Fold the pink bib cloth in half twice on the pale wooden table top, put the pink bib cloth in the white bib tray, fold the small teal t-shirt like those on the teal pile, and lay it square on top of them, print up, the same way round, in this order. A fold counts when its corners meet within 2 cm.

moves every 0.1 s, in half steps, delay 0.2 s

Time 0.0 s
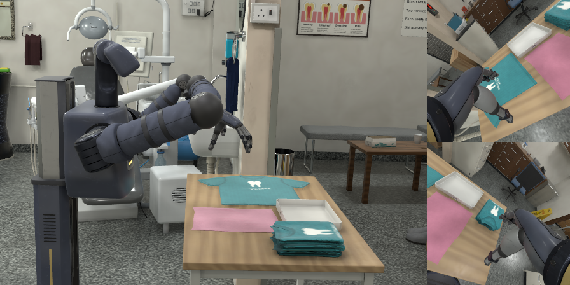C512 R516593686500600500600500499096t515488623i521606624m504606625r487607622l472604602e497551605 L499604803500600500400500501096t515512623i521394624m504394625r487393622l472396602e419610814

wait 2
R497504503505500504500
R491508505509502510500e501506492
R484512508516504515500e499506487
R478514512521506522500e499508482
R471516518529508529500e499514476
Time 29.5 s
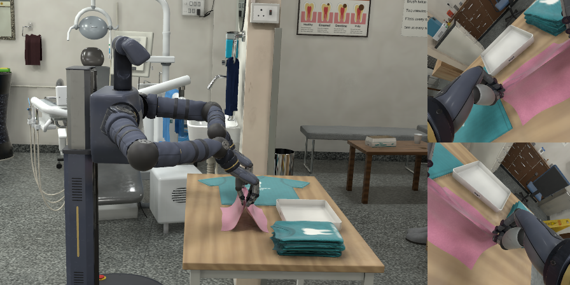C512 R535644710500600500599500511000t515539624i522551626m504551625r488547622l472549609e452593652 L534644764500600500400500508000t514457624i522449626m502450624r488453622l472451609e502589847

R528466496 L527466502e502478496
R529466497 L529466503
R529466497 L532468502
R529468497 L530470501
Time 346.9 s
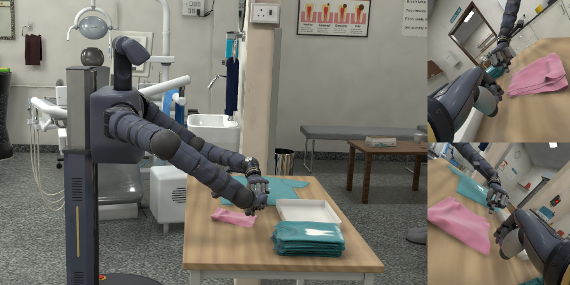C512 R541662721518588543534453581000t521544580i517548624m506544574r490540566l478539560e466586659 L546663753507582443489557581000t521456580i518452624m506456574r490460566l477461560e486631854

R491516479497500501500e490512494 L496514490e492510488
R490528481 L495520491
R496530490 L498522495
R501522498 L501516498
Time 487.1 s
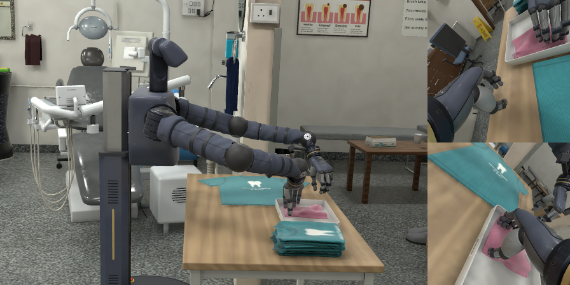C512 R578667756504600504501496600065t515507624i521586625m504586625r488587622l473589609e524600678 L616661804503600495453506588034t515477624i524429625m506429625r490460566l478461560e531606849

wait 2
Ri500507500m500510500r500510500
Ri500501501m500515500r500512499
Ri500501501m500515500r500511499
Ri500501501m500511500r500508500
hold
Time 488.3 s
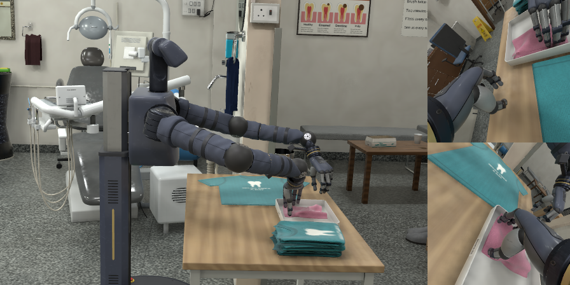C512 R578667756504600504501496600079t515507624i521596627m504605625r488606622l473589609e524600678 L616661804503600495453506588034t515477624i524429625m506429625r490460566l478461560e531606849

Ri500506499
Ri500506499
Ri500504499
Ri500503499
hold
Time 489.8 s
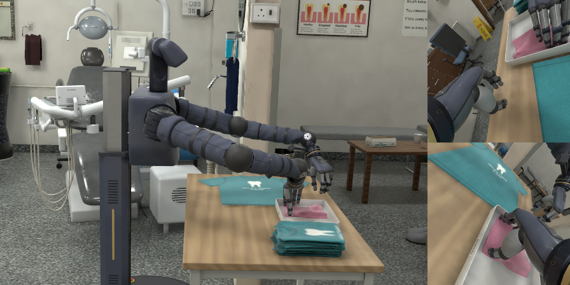C512 R578667756504600504501496600082t515507624i521604625m504605625r488606622l473589609e524599678 L617660803503600495453506588034t515477624i524429625m506429625r490460566l478461560e531605849

R495470496503502499500 L494480467500496500500
R491472494504502500500 L490484461500492500500e503492510
R489474491504502500500 L486486460500490500500e500494515
R484476487503504499500 L483486456500490500500
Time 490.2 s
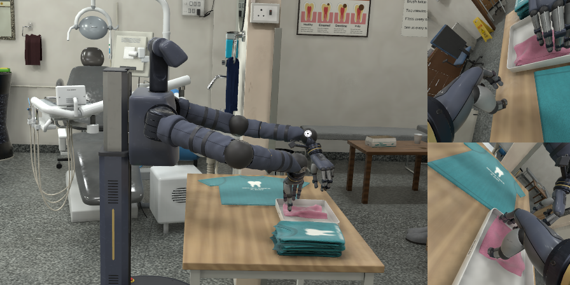C512 R578661756504600506502494600082t515508624i521604625m504605625r488606622l473589609e522596675 L616656797503600495452506587034t515477624i524429625m506429625r490460566l478461560e532604849

R482478486503506499500 L482490458500490500500
R480480485503506499500 L486494460500490500500
R474482485503508499500 L487496462500492500500
R470482483503510499500 L487496462500492500500
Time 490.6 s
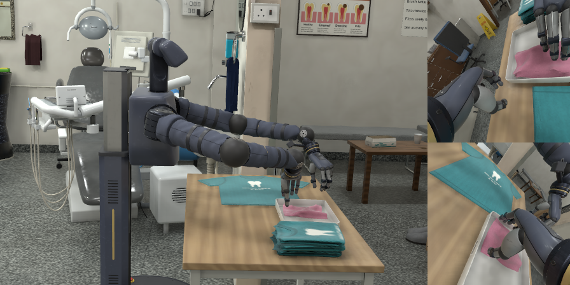C512 R574656753505600508505492600082t515508624i521604625m504605625r488606622l473589609e518593670 L612653788503600496445505583034t515477624i524429625m506429625r490460566l478461560e532604851

R464482481502510501500 L489496463500492500500
R460484482500510500500 L488498465500492500500
R460488482500508500500 L491498468500494500500
R464490483502506501500 L493498474500494500500
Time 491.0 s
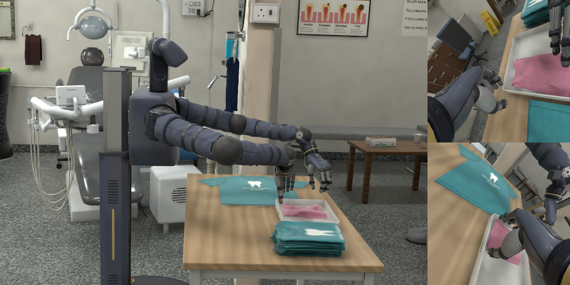C512 R567652749506599509513490599082t515508624i521604625m504605625r488606622l473589609e511590662 L610653780503600496440505580034t515477624i524429625m506429625r490460566l478461560e532603849

R470492488502506501500 L495500481
R480494492 L495502487500498500500
R489498495
hold
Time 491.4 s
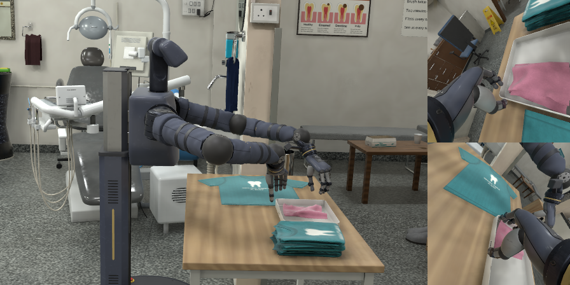C512 R560650746507599510518489598082t515508624i521604625m504605625r488606622l473589609e505588657 L609652774503600496437505577034t515477624i524429625m506429625r490460566l478461560e532603847

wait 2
Lt500501500i500498500
Lt500508502i499490502m500495501r500500503l501501501
Lt500520502i498480502m499483502r499498527l502503513
Lt500529500i497471499m499477502r497473551l499491537
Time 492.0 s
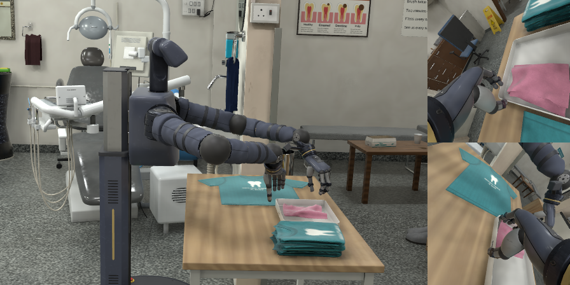C512 R559649745507599509518489598082t515508624i521604625m504605625r488606622l473589609e505588657 L608653774503600496437505577035t515478624i524428626m506429625r490460566l479461560e532603847

R499500502500502500500 Lt500527497m498475500r494443551l493460547
Li499485497m498480498r498437529l492433528
L500498500r500458506
Ll499473495
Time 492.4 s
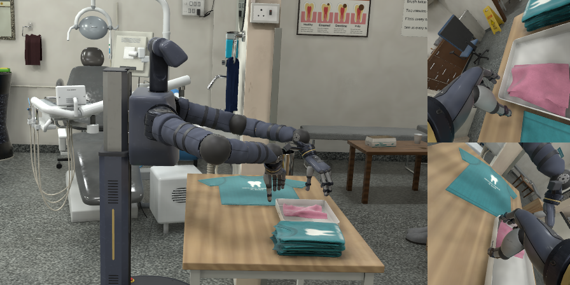C512 R559650746507599509518489598082t515508624i521604625m504605625r488606622l473589609e505588657 L608653774503600496437505577092t515508624i521398626m505403627r486423622l475441606e532603847

Lm500498500r501494498l500492496
Ll500497498
Rt500502500i500499500l500499500 Lt500497501i500501500m500501500r500500499l500499500
R500498500t500506500i500491500m500491500r500491500l500495500 L497496507500496500500t500486502i500509501m500510500r500509500l500508504
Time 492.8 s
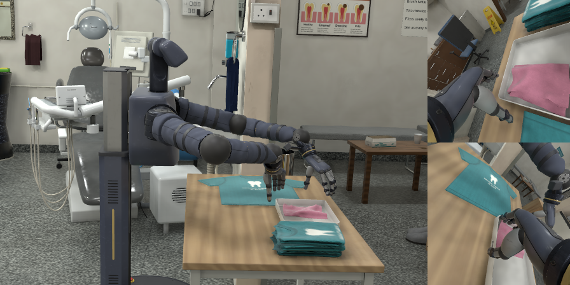C512 R559650746507599509518489598082t515508624i521604625m504605625r488606622l473589609e505588657 L608652774503600496437505577096t515512623i521396625m504394625r487394622l472399604e532603847

R501494498i500489500m500489500r500488500l500495500 L493490517500492500500t500484501i500511500m500512500r500513500l500510505
R501490498t499505500i500491499m500489500r500489500l500495500 L487482531500486500500i500507499m500512500r500513500e496484546
R498488499t499505500i500491499m500488500r500489500l500495500 L482476544500480500500t500491499i500503498m500512500r500513500l500510502
R498486499i500488500m500488500r500488500 L477472556499474502500t500488500i500507499m500512500r500513500l500513501
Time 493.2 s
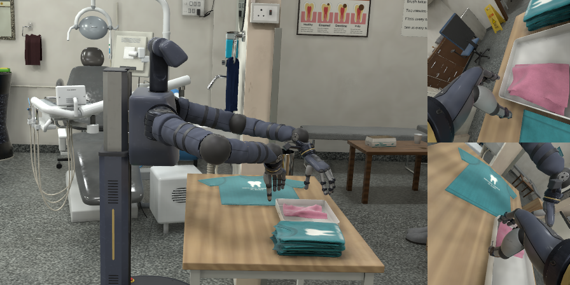C512 R559649745507599509518489598067t516513624i521593626m504596625r488596622l473584609e504588657 L607651776503600497433505574078t515498625i521407627m504404625r487404621l472407608e532601852

R500482496t500503500i500487500m500488500r500488500l500497500 L474472565501470503500t500487500i500511500m500512500r500513500l500508500
R500482494i500494500m500489500r500489500 L469474570501466503500t500494500i500511500m500511500r500505500l500505500
R500482494i500495500m500495500r500495500 L467478571501466503500t500497500i500506500m500505500r500505500l500502500
R500482494502500501500t500498500i500499500m500500499r500496500 L464484572501468503500t500498500i500505500m500504500
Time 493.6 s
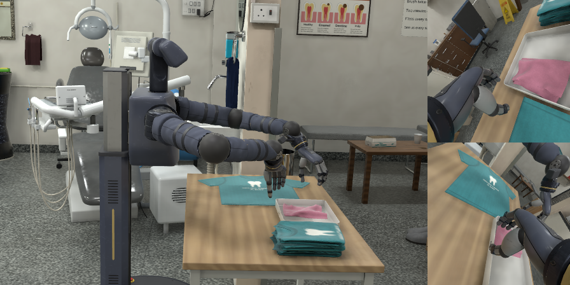C512 R559645745507599509518489598049t515517624i521580625m504582626r488582622l473579609e503587656 L602645790504600498419504559053t515485624i521417626m504418625r487420621l472419609e528598868

R501480492503500499500t501508499i500494500m500499499 L462488573501468503500t500497500i500502500e471484560
R502480490504500500500t500499500i501500500m500499500 L460490572500466504500t501485498i500508499m500505499
R503482488504500500500t501510499i500495500m500496500 L458490571500466504500t500495499i500504499m500502499
R505482487504500500500t500497500i500501500m500498500 L458492571501468503500t500502500i500501500m500499500
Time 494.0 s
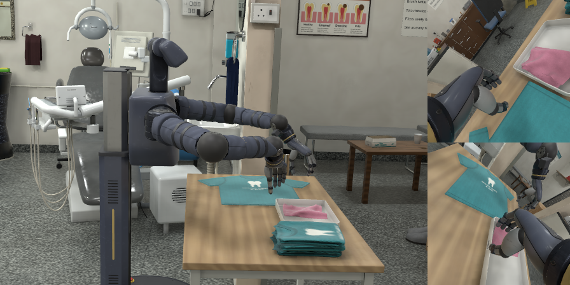C512 R559641743507599511518488598043t515520624i521576625m504579625r488577622l473579609e502586655 L594642806503600499407503536045t515483624i521422626m504423625r488423621l472421609e521595882

R508480486 L455494573503468503500m500498501
R506482485503500499500 L455496568502470505500
R505484487503500499500 L458498561500472504500i500499500
R505488489503500499500 L467498549501478503500
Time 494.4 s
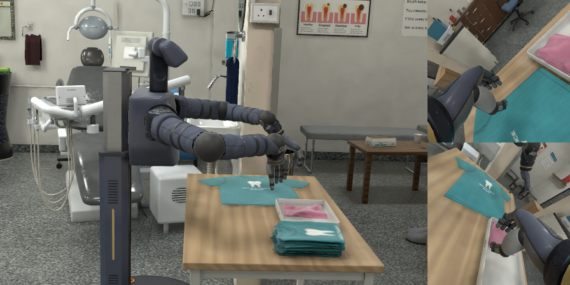C512 R561637740508599514518485597042t515519624i521576625m504576625r488577622l473579609e499586654 L584640822502600500401502511042t515481624i521425625m504424625r488423621l472421609e512594893

R504490491503500499500 L478500534501484503500
L485500520
L493500508500498500500e497490503
R500500500 Le499490502
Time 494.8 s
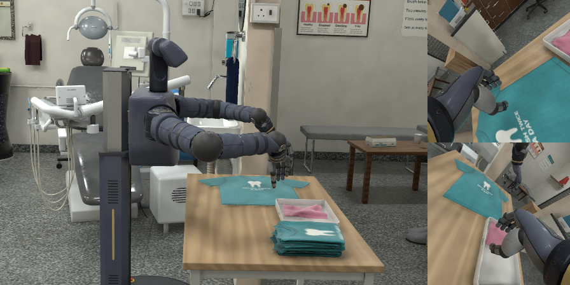C512 R561634738509598516518483597043t515518624i521576625m504576625r488577622l473579609e498586653 L578639831500600500400500496044t515482624i521424625m504424626r488423621l472421609e507594898

hold
hold
B500500497
B499500491
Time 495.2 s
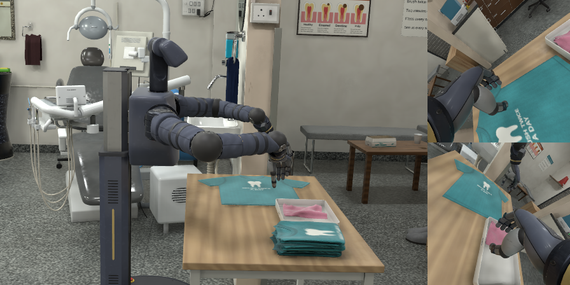C512 R561635738508598516518483597043t515518624i521576625m504576625r488577622l473579609e498586653 L577639832500600500400500496044t515482624i521424625m504424626r488423621l472421609e507593899

B499500481
B498500471
R500500496 L502500496 B497500463
B497500455
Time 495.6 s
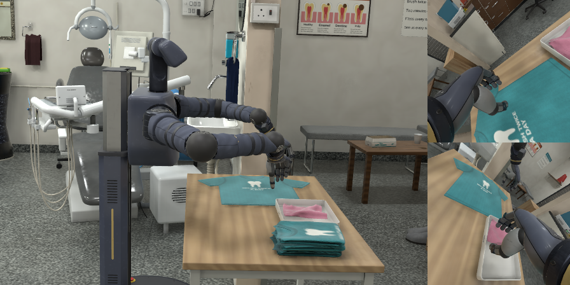C512 R559635732509598515523483596044t515518624i521576625m504576625r488577622l473579609e491586650 L579639824500600500400500501044t515482624i521424625m504424626r488423621l472421609e513593895

B496500447
B495500441
L499498497 B495500435
B495500430
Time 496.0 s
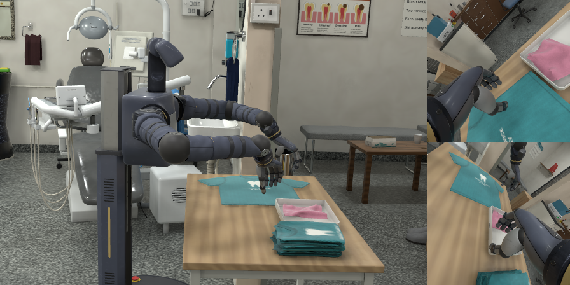C512 R548635713512598514538483591044t515518624i521576625m504576625r488577622l473579609e468586643 L583640801500600500401500517044t515482624i521424625m504424626r488423621l472421609e528593881

R498500499 B495500426
R498500499 L500500500 B494500423
B494500420
B494500419
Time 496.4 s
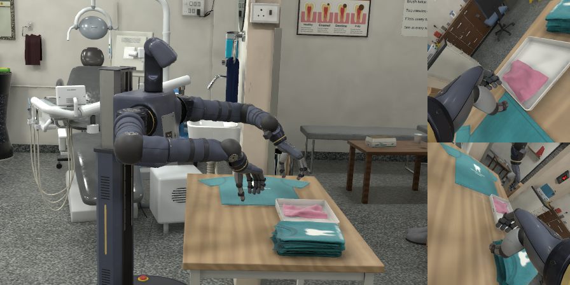C512 R527635690514598511557483580044t515518624i521576625m504576625r488577622l473579609e434586640 L582639768500600500408500538044t515482624i521424625m504424626r488423621l472421609e546593858

B494501420
B494501422
B495500424
B495500428
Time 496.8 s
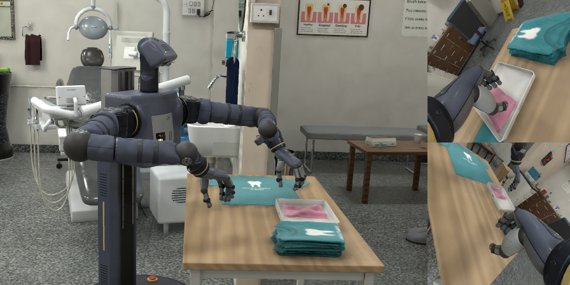C512 R500635671517598507575483564044t515518624i521576625m504576625r488577622l473579609e397586645 L571639733500600500420500560044t515482624i521424625m504424626r488423621l472421609e559593830

B495500432
B495500438
B495500444
B496500452
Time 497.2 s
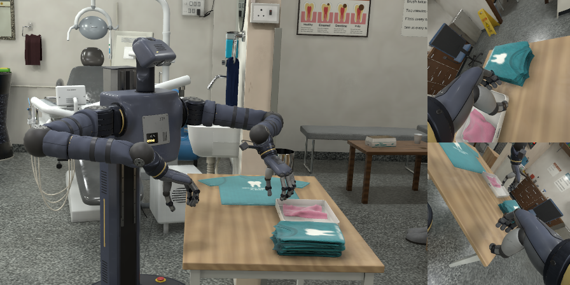C512 R473635660518598503587483546044t515518624i521576625m504576625r488577622l473579609e367586657 L556639706500600500434500575044t515482624i521424625m504424626r488423621l472421609e565593803

R502500501 L501500503 B497500459
B498500468
R502500501 B498500477
L502500501 B499500487
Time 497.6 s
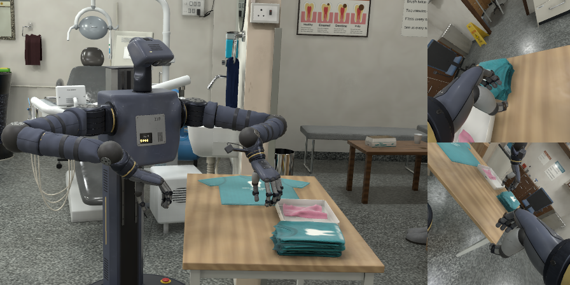C512 R456635657518598501592483535044t515518624i521576625m504576625r488577622l473579609e351586667 L545639692500600500445500583044t515482624i521424625m504424626r488423621l472421609e565593787

R504498502 L503500503 B498500495
B491500500
B479500501
B465500500
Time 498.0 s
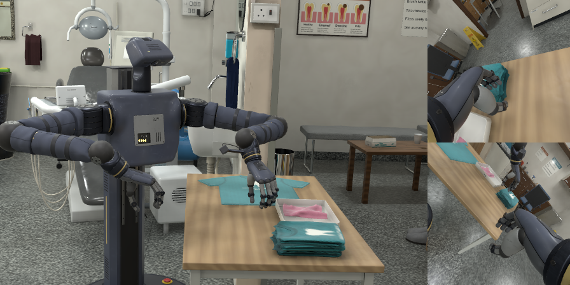C512 R453635657518598501593483533044t515518624i521576625m504576625r488577622l473579609e347586670 L542640690500600500446500584044t515482624i521424625m504424626r488423621l472421609e564593785

B453500499
B446500499
B442500499
B441500500
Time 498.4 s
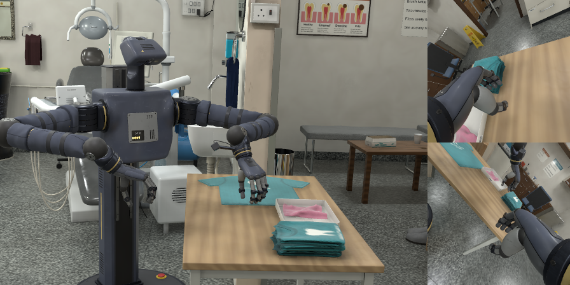C512 R442634674518598501593483533044t515518624i521576625m504576625r488577622l473579609e337586686 L531639707500600500446500584044t515482624i521424625m504424626r488423621l472421609e554593801

B445500500
B453500500
B464500500
B476500500
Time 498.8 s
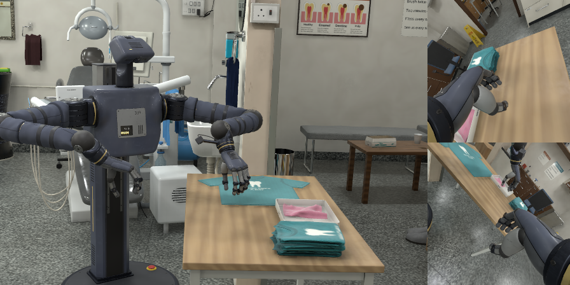C512 R429634695518598500593483533044t515518624i521576625m504576625r488577622l473579609e324586706 L518639728500600499446501584044t515482624i521424625m504424626r488423621l472421609e541593822

hold
B498500505
B500500514
B499500524
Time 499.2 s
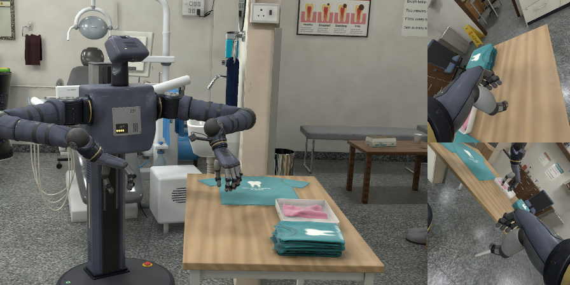C512 R426634700518598500593483533044t515518624i521576625m504576625r488577622l473579609e321586712 L515639733500600499446501584044t515482624i521424625m504424626r488423621l472421609e538593827

R500498504 L500498504500498500500 B498500533
B497500541
R502500501 B497500548
L502500501 B496500555
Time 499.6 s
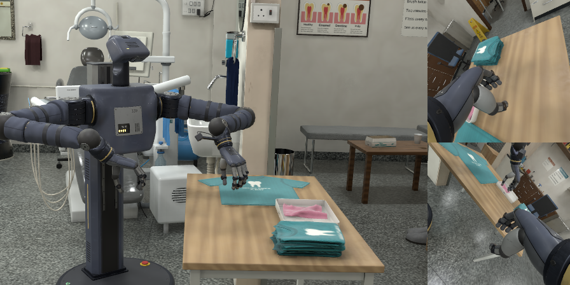C512 R438634703518598502589483542044t515518624i521576625m504576625r488577622l473579609e332586705 L523639745500600500438500578044t515482624i521424625m504424626r488423621l472421609e537593841

R502500501 B496500562
R501498503500498500500 B495500568
B495500572
L499500502 B495500575
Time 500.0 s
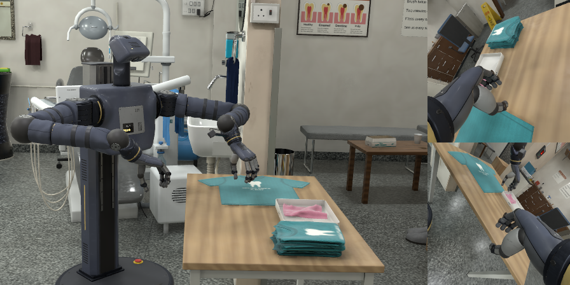C512 R460635714517598506580483558044t515518624i521576625m504576625r488577622l473579609e355586696 L536639771500600500424500565044t515482624i521424625m504424626r488423621l472421609e531593868

B494500578
B494500580
B494500580
B494500579
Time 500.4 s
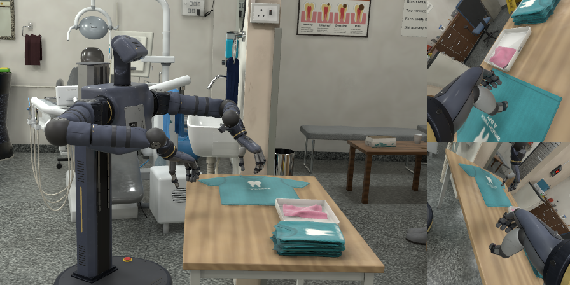C512 R483635733515598510564483575044t515518624i521576625m504576625r488577622l473579609e386586691 L544640807500600500411500546044t515482624i521424625m504424626r488423621l472421609e516593899

R500500500 B495500578
B495500576
B495500572
B495500566
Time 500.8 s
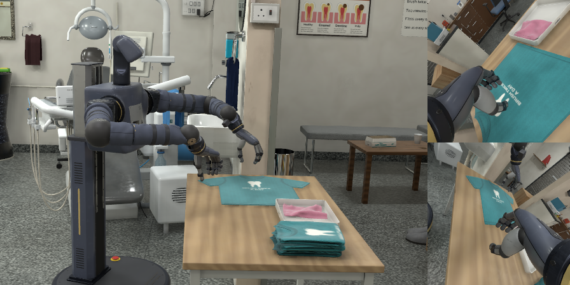C512 R502635758512598513544483588044t515518624i521576625m504576625r488577622l473579609e418586693 L543640843500600500403500523044t515482624i521424625m504424626r488423621l472421609e494593927

B495500560
B496500554
R499500497 B497500547
L501500498 B497500539
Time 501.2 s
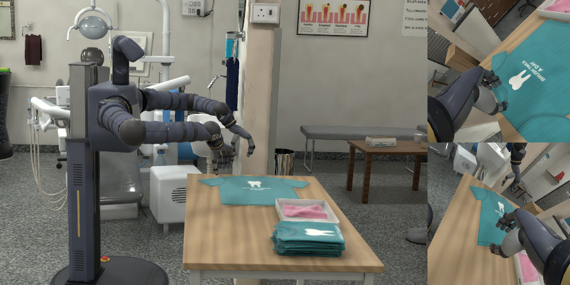C512 R512634780510598515526483595044t515518624i521576625m504576625r488577622l473579609e442586701 L536639871500600500400500504044t515482624i521424625m504424626r488423621l472421609e473593944

B497500530
B498500521
R499500497 L501498498 B499500512
R499500497500502500500 L502500496
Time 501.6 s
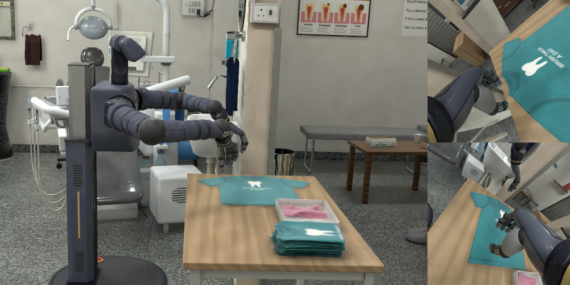C512 R516634791508598516517483597044t515518624i521576625m504576625r488577622l473579609e453586706 L531639885500600500400500495044t515482624i521424625m504424626r488423621l472421609e460593951

hold
hold
R500500500
hold
